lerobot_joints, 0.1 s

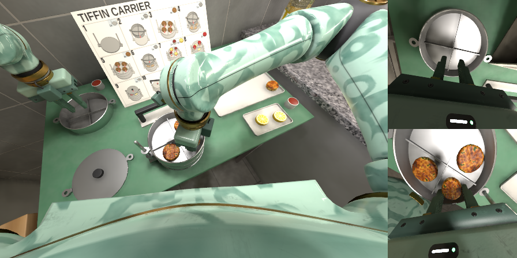R joints 104 14 -93 128 124 -105 78, 304 -15 88, 0 -1 -100, 93 -36 0, 44. L joints 113 69 -109 107 123 -99 88, 465 377 74, 0 0 -100, 37 -93 0, 29. Torso joints 271. Base. Camera 158 -5 436, 46 -4 -89, -8 -100 0
{"right_j1.pos": 103.5, "right_j2.pos": 13.8, "right_j3.pos": -93.3, "right_j4.pos": 128.1, "right_j5.pos": 123.8, "right_j6.pos": -104.5, "right_j7.pos": 78.0, "right_grip.pos": 40, "left_j1.pos": 113.4, "left_j2.pos": 69.4, "left_j3.pos": -109.1, "left_j4.pos": 106.9, "left_j5.pos": 122.8, "left_j6.pos": -98.7, "left_j7.pos": 88.5, "left_grip.pos": 26, "t1.pos": 271.3, "forward.pos": 0.0, "left.pos": 0.0, "turn_left.pos": 0.0}

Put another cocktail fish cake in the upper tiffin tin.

{"right_j1.pos": 100.9, "right_j2.pos": 14.2, "right_j3.pos": -94.9, "right_j4.pos": 128.4, "right_j5.pos": 119.8, "right_j6.pos": -103.7, "right_j7.pos": 77.8, "right_grip.pos": 39, "left_j1.pos": 113.4, "left_j2.pos": 69.4, "left_j3.pos": -109.1, "left_j4.pos": 106.9, "left_j5.pos": 122.8, "left_j6.pos": -98.7, "left_j7.pos": 88.5, "left_grip.pos": 26, "t1.pos": 271.3, "forward.pos": 0.0, "left.pos": 0.0, "turn_left.pos": 0.0}
